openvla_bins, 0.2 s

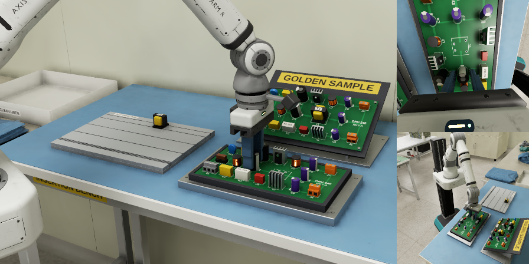R 115 57 1136, 5 92 39, -52 35 -78, 34. Base. Camera 553, -5 -92 -39

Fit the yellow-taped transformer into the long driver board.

127 118 124 128 128 128 78 128 128 128
